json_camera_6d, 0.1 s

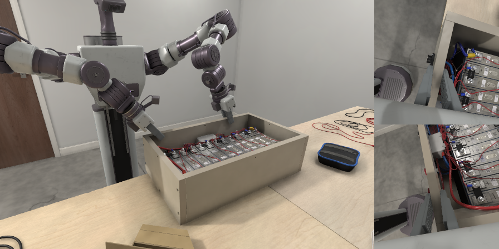R -93 46 738, 55 62 56, 47 32 -82, 18. L 185 -9 879, 38 76 52, 48 32 -82, 18. Camera 443, -1 -93 -38
{"right": {"position": [-0.093, 0.046, 0.738], "rotation": [0.685, -0.720, 0.112, 0.473, 0.322, -0.820], "gripper": 0.018}, "left": {"position": [0.185, -0.009, 0.879], "rotation": [0.793, -0.558, 0.244, 0.478, 0.323, -0.817], "gripper": 0.018}}

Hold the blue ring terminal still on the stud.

{"right": {"position": [-0.114, 0.042, 0.745], "rotation": [0.692, -0.713, 0.112, 0.471, 0.328, -0.819], "gripper": 0.000}, "left": {"position": [0.166, -0.014, 0.882], "rotation": [0.803, -0.545, 0.239, 0.467, 0.328, -0.821], "gripper": 0.000}}
